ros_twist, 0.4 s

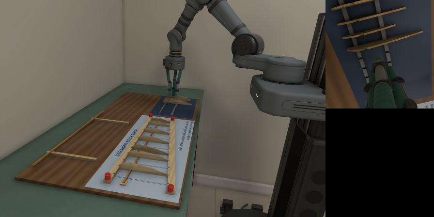R 504 -252 874, 0 1 -100, -87 -50 0, 19. Base. Camera 331 941 1224, 18 -92 -34, -98 -20 4

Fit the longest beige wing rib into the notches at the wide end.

twist: {linear: {x: -0.004, y: -0.060, z: -0.028}, angular: {x: 0.00, y: 0.00, z: 0.00}}
gripper: {position: 0.019}
cmd_vel: {linear: {x: 0.000, y: 0.000}, angular: {z: 0.000}}
